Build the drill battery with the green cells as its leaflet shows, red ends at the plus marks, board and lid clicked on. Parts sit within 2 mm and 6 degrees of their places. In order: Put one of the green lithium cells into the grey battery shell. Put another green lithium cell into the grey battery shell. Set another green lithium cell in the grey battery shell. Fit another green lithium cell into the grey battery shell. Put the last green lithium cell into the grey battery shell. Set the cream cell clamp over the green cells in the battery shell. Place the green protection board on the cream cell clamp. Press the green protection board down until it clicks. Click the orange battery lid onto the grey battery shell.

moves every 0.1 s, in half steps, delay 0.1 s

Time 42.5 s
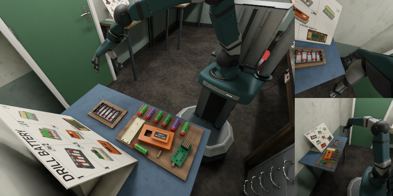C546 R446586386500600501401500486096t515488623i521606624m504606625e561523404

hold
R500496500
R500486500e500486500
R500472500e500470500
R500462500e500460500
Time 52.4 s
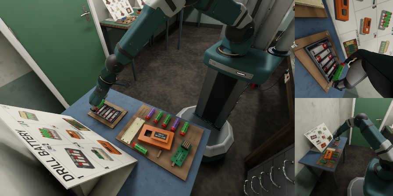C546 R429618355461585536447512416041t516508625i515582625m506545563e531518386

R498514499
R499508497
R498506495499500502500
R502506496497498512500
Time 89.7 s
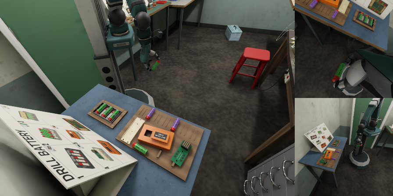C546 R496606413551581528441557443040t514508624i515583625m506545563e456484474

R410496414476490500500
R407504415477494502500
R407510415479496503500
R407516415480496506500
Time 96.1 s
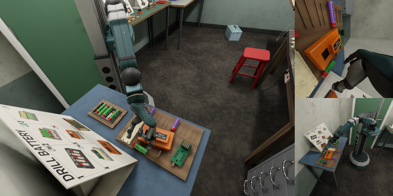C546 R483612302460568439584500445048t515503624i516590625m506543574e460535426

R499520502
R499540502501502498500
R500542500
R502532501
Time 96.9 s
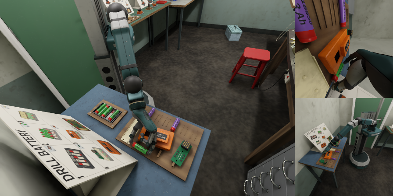C546 R483622303460569440583500445048t515503624i516590625m506543574e461541424

R502502501
Rt500505500i499495500
R500500500
Ri500495500
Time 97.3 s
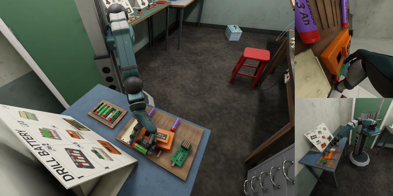C546 R483623303460569440583500445045t515506624i515587625m506543574e461542424

Rt500504500i500495500
Rt500502500i500497500
Rt501508500i501492500m500500498
Rt501514499i501486499m500500497
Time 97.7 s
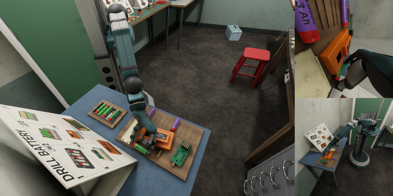C546 R483623303460569440583500445042t515507624i515585625m506543574e461542424

Rt501516499i502484499m500500497
Rt501517499i501483499m500500497
Rm500500497
Ri501483498m500500497
Rm500500497
hold
Rt501518498m500500497
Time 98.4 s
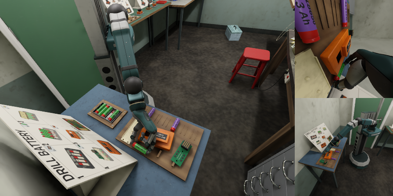C546 R483623303460569440583500445040t515509624i515583625m506544567e461542424

hold
R500492500m500500497
R500478500
R489460508503506493500
R474442523512520479500m500501499
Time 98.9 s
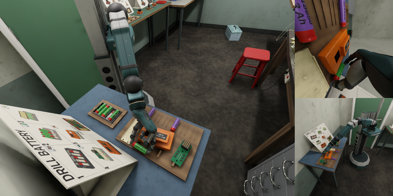C546 R482620303460570440583499444039t515509624i515583625m506544564e460538425

R457438535518532466500
R447450542520538461500
R443464542521542459500
R442468544521544459500
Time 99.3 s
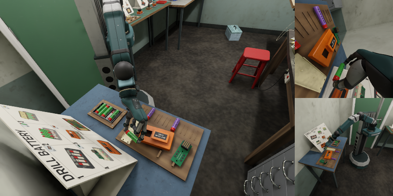C546 R474609311468585458565488425040t515509624i515583625m506545563e455522430

R441472545521546459500
R443478546519546460500
R444490544518548462500
R446500545518548462500
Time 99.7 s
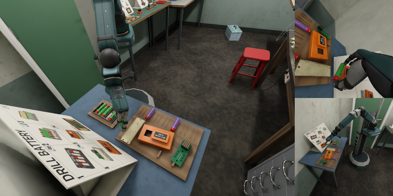C546 R462604322486597479531484406040t515509624i515583625m506545563e449512436

R449512549518548462500
R448522551515550463500
R449530551514550465500
R452532550514550465500
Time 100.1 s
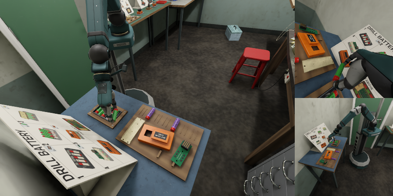C546 R454607332506599491496491400040t515509624i515583625m506545563e445508439

R452532550513550467500
R455530550512548470500
R463524540509540476500
R475516526506526483500
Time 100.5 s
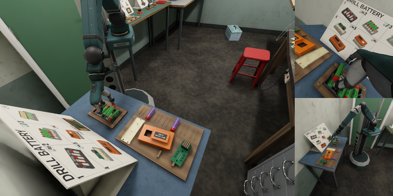C546 R444614345531595493455508411040t515509624i515583625m506545563e440504442

R485510513503514493500
R493504506
hold
R500500500502500501500
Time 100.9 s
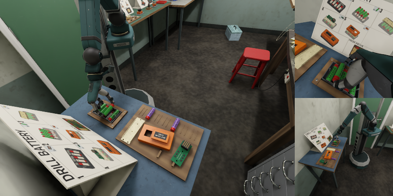C546 R442616347535593491448512416040t515509624i515583625m506545563e439504442

R500500500
R500500500500500500500
R500504500
R500514500
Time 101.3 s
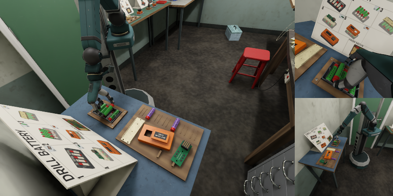C546 R442616347535593492448512416040t515509624i515583625m506545563e439504442

R500520500
R500518500
R498512499498500499500
R497506496497500501500
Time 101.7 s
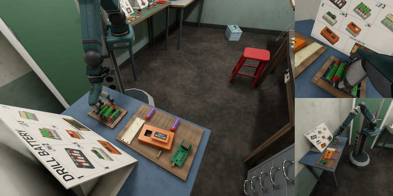C546 R442620347535593492448512416040t515509624i515583625m506545563e439506440

R496504498493500501500
R499506502485502500500
R500506504482502500500
R501506503484500501500
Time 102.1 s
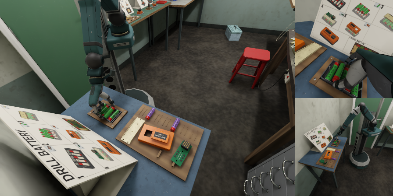C546 R441621347535592484447506415040t515509624i515583625m506545563e439507440

R501506503488500501500
hold
Rt500509500i501492500
Rt500499500i500499500
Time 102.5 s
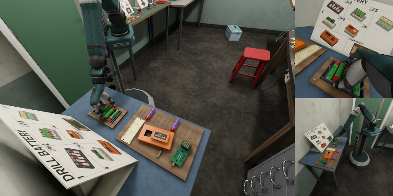C546 R441622347535591478447500415040t515509624i515583625m506545563e439507440

R500502500t500498500i500502500
Rt500496500i500504500
Rt500495500i500506500m500499503
Rm500500506
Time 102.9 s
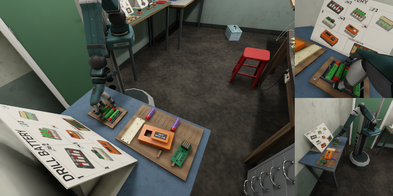C546 R441622347535591478447500415044t515506624i515585625m506545563e439507440

Rt500499500m500498507
Rm500500506
Rm500500505
hold
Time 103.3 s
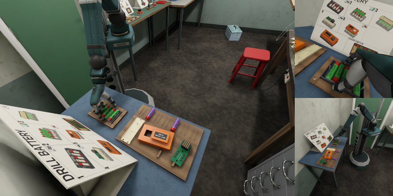C546 R441622347535591478447500415049t515503624i515590625m506543571e439507440

Rm500500502
Rm500500501
Rm500500501
R500492500
R500480500
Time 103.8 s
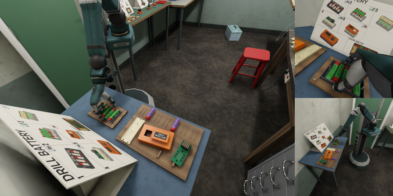C546 R441622347535591478447500415049t515503624i515590625m506543574e439507440

R511466492499492506500t500511500i500490500
R529456471497478516500t500505500i500495500
R546462453495466524500
R555478444495458531500t500504500i500496500
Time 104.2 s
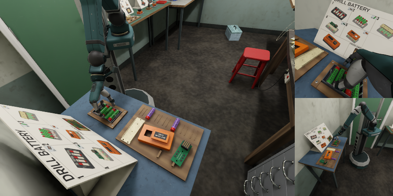C546 R445614343530593480457494410039t515509624i515584625m506544574e441505441

R561490440492454536500t500504500
R564494439492454536500
R564496439492454536500t500503500i500496500
R566496440489454537500t500509499i501490499m500500497
